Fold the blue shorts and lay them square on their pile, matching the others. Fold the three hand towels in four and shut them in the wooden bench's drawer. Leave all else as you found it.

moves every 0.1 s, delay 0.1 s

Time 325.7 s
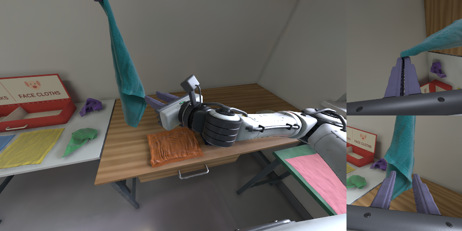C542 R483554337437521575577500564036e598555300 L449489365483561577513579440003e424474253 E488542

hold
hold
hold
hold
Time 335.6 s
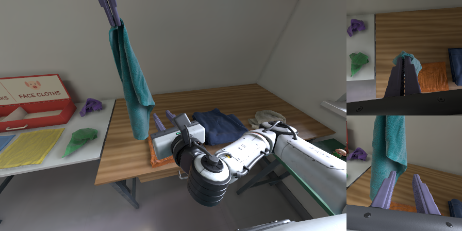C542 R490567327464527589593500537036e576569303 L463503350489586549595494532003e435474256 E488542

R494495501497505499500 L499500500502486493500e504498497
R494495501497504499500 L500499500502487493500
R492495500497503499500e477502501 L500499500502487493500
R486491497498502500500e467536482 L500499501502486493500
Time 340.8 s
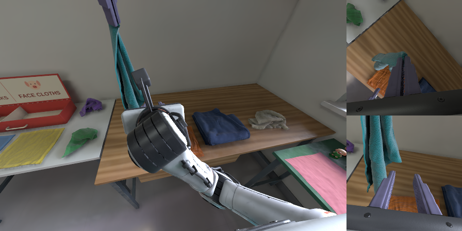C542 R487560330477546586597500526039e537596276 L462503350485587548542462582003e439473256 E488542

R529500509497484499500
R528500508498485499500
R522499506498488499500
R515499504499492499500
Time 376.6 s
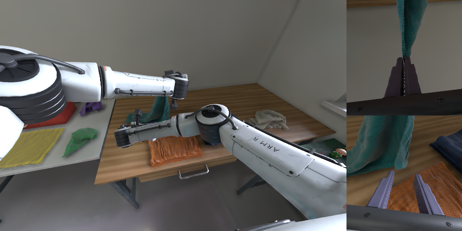C542 R484618361536557574590500456043e530553303 L492562391480531593403508477003e449518285 E488542

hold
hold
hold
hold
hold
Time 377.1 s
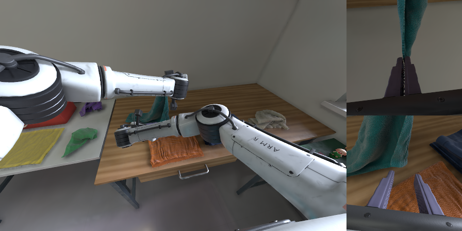C542 R484618361536557574590500456043e530553303 L492562391480531593403508477003e449518285 E488542

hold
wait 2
L500499500
R500499500
Re500499502 Le501500499
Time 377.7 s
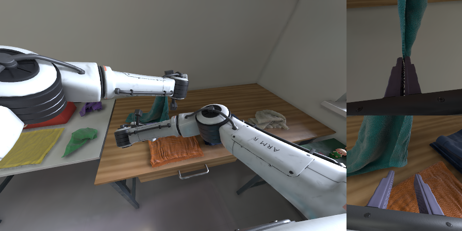C542 R484618361536557574590500456043e530553302 L492561391480531593403508477003e449517285 E488542

Re501502503 Le500503498
Re502506503 Le499507498
Re503507504 Le498508497
Re503508504 Le499509497
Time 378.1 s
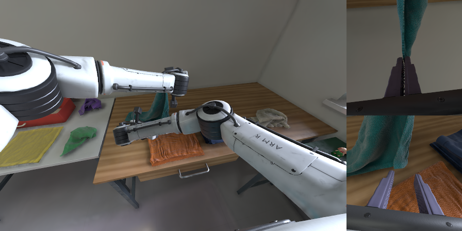C542 R484613361536557574590500456043e531550304 L492557391480531593403508477003e448515284 E488542

Re503508503 Le499510497
Re502508503 Le499510497
Re502508502 Le499510497
R500500500e502508502 Le499509498
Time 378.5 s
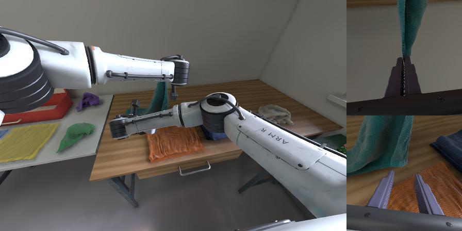C542 R484604361536557574590500456043e532545305 L492548391480531593403508477003e448511283 E488542

Re501506501 Le500508498
R500501500e501505501 Le500506498
Re499504500 L500501500
Re500501500 Le500502500
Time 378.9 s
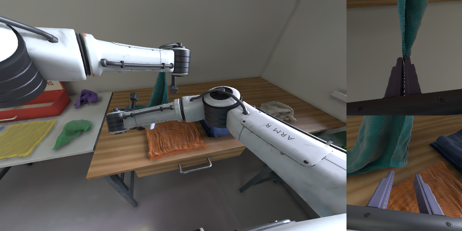C542 R484599361536557574590500456043e532542306 L492542391480531593403508477003e448507282 E488542

hold
hold
hold
hold
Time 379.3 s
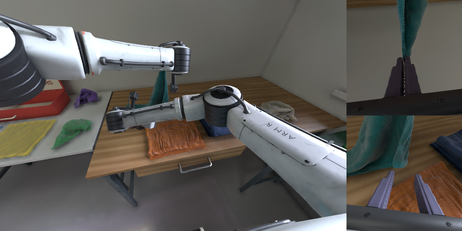C542 R484598361536557574590500456043e532541306 L492542391480531593403508476003e448508282 E488542

R498502505
R497504510
R495505515
R494506518500500500497
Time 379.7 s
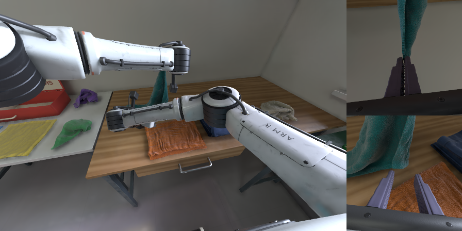C542 R483600364536557574590500456043e530543305 L492542391480531593403508477003e448508282 E488542

R495507520
R497508521
R501509520500500501500
R504511519500500501496
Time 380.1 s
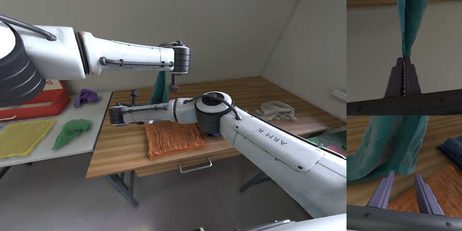C542 R481603373536557573590500456040e526546303 L492542391480531593403508476003e448508282 E488542

R506512518
R507512516
R506509513
R505506509
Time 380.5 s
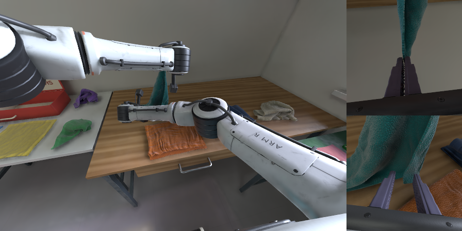C542 R484608380536558573590500455038e526549302 L492542391480531593403508477003e448508282 E488542

hold
R501501501
hold
R500500500
hold
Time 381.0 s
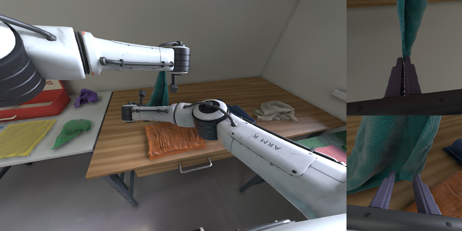C542 R485609382536558573590500456038e526549302 L492542391480531593403508477003e448508282 E488542

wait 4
R500500500500500500493
R501500500
R502500499500500500486
R503500499
R503500499500500500485
R502500499
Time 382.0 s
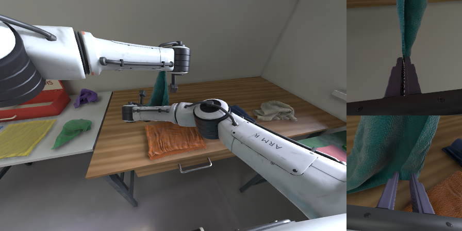C542 R486609381536558573590500456017e528549303 L492542391480531593403508477003e448508282 E488542

R502500498500500500493
R502500498
R503500499500500500496
R503500499
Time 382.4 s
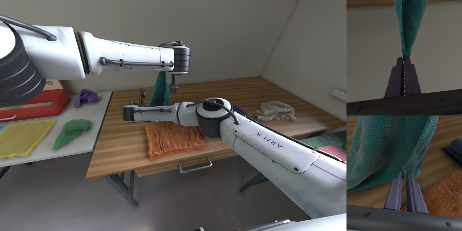C542 R487609381536558573590500456004e530549304 L492542391480531593403508477003e448508282 E488542

R502500499
hold
hold
R500500500500500500495
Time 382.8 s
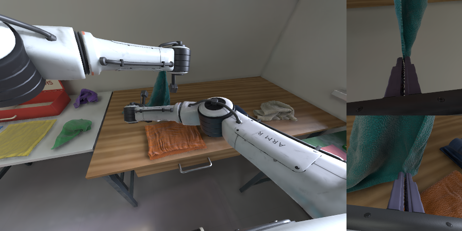C542 R488609380536558573590500456004e530549304 L492542391480531593403508477003e448508282 E488542

hold
hold
hold
R504492501500496498500e510490506 L496494499500499497500
R507483502499492497500e521482512 L490488498500499494500
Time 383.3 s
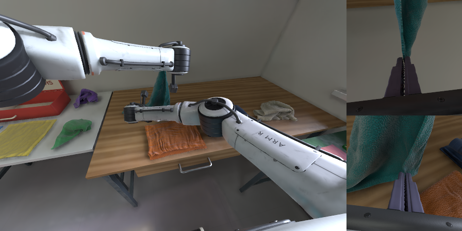C542 R488609380535558574590500457002e532547305 L492542391480531593403508476003e447507282 E488542

R512474504499489496500 L485482497499499491500
R515469505499486496500 L482480497499498490500
R517466505499485495500 L480476497500498490500
R517466504499484495500 L480476496500498489500
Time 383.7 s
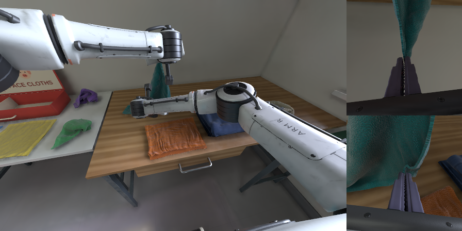C542 R493596382524556579597494474002e549537311 L485534390482534592406521474003e438503280 E488542

R516466504499484495500e541472504 L480476496499498489500
R516466504499484495500e540471500 L480476497499497489500
R515466504499484495500 L480477496500497489500
R512466503499484495500 L480479496500498489500
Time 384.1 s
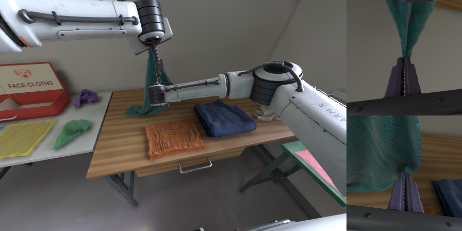C541 R500582384509556582599487499002e568525311 L476523388485538591412536470003e429499277 E488542

R508464503499484495500 L480478496500498488500
R506464502499484495500 L480480495499497488500
R503464501499485493500e522478490 L480482495499496489500e486493491
R500464500499486491500e512477491 L480483494499495490500
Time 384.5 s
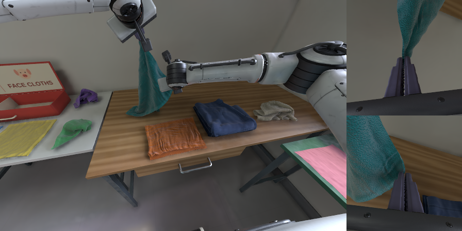C542 R504566385493557582595479522002e580516307 L468514386488541591421551467003e421497273 E488542

R498463499500487489500e505478492 L480484494498494490500
R498462500500488488500 L481485495497494491500
R498462500500489488500 L482486495498494491500
R497462499499490488500 L483486495498493491500
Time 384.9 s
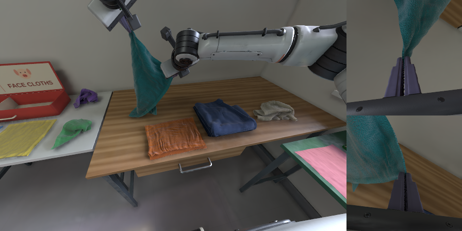C542 R503550385487559579585465540002e582507304 L459507384487546588432560459003e418495271 E488542

R496462499500490488500 L482487495498493491500
R495461499500489488500e492480493 L483488494498494492500
R496462499500489488500e491480493 L482488494498494492500
R495462499500489488500 L482488493497493491500
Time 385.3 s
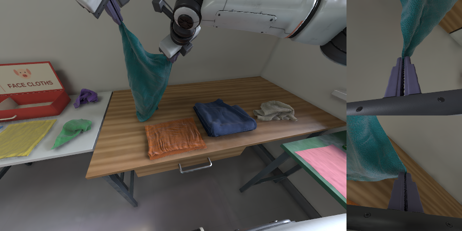C542 R501533384486562577570451553002e578499301 L452502381485550585445567451003e417493269 E488542

R494464499500488487500 L482489492497493490500
R494465498500488487500 L482491491498493490500
R494468497500488487500 L481492490498493491500
R493473497500488487500 L481493488497493491500
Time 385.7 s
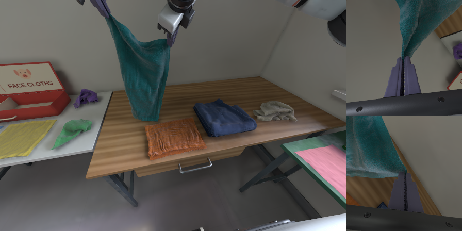C542 R499517383485566574549440564002e572494299 L444498378484556582461572443003e415492267 E488542

R492479497500488487500 L481495487497492490500
R492484496501489487500 L480498485497492490500
R490488492500490488500 L478500479497492492500e484497487
R487492486499492489500 L477502473496492493500e481497484
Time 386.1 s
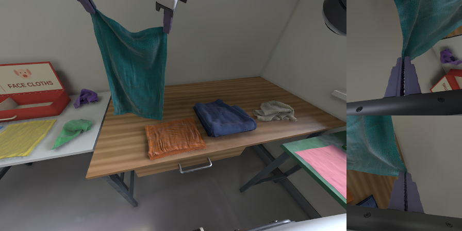C542 R495509381485569571525433570002e564490298 L435496372483562577478574436003e410491263 E488542

R485495479498494490500 L476505469495492494500e479499483
R483497474498495491500 L477507468495493494500e478501483
R482499470498495492500 L478507467496494495500e477502482
R482499468498495493500 L479508466496494495500e478503481
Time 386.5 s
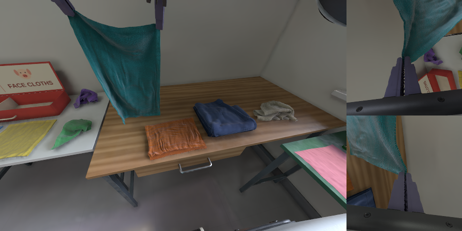C542 R488507372489573568509433574002e557487295 L425498358481568571492571430003e400491256 E488542

R482499466498495494500e489490490 L480508466496494496500
R482500465498495494500e488490490 L481508466496494496500
R482499465498496493500e485491489 L482508466496494496500
R482499466498496493500e483492489 L482508466496494495500
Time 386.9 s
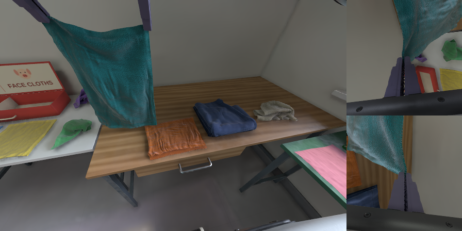C542 R481506357491575565497434575002e552482290 L416501343479572566503568427003e390493247 E488542

R481499466498496493500e482493489 L481508467496494495500
R482500467498496494500e482494489 L481508468496494496500
R486499474498496495500 L485506474496495497500
R491499483499497496500 L490504482497497497500
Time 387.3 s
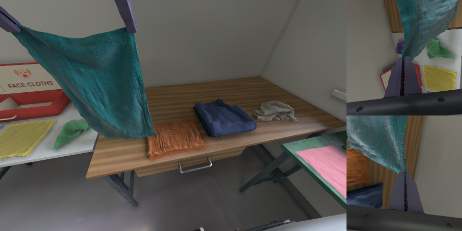C542 R473506343495578563486437577002e545480286 L408505329479577560514564424003e384496239 E488542

R496500492 L495502492
L498501497499499500500
hold
hold
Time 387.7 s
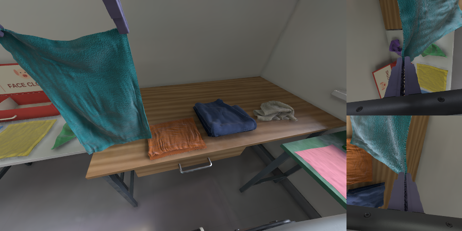C542 R471506339496578562483438577002e543479285 L406506325479578558517562423003e383496238 E488542

L500500501
hold
hold
hold
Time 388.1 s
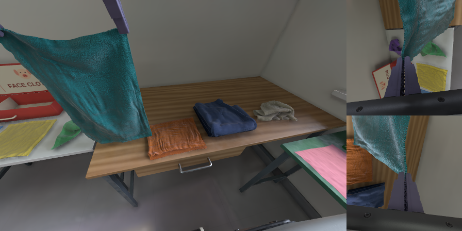C542 R471506339496578562483438577002e543479285 L406506326479578558517562423003e383496238 E488542

hold
hold
hold
hold
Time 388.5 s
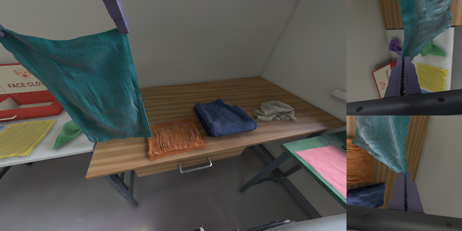C542 R471506339496578562483438577002e543479285 L406506326479578558517562423003e383496238 E488542

hold
hold
hold
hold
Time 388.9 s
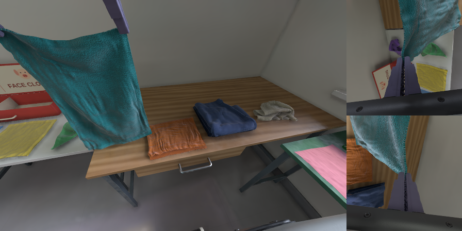C542 R471506339496578562483438577002e543479285 L406506326479578558517562423003e383496238 E488542

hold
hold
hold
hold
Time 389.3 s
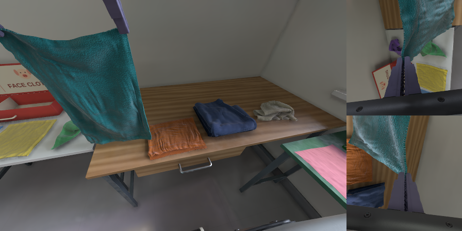C542 R471506339496578562483438577002e543479285 L406506326479578558517562423003e383496238 E488542

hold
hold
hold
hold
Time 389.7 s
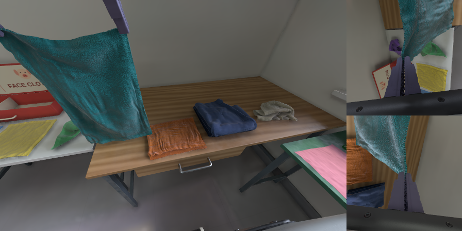C542 R471506339496578562483438577002e543479285 L406506326479578558517562423003e383496238 E488542

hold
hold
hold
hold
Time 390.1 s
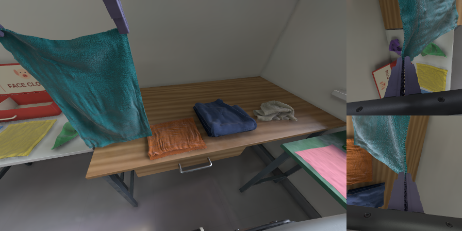C542 R471506339496578562483438577002e543479285 L406506326479578558517562423003e383496238 E488542

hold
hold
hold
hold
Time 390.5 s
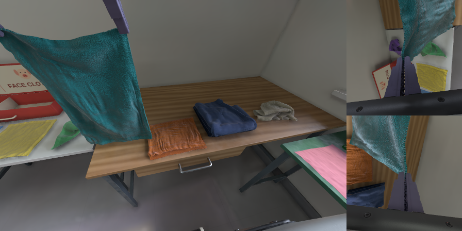C542 R471506339496578562483438577002e543479285 L406506326479578558517562423003e383496238 E488542

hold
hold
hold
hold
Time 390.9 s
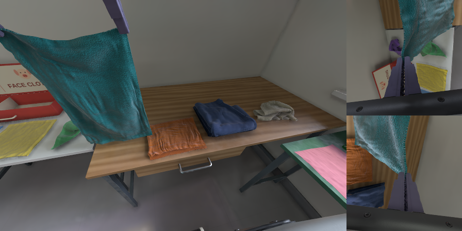C542 R471506339496578562483438577002e543479285 L406506326479578558517562423003e383496238 E488542

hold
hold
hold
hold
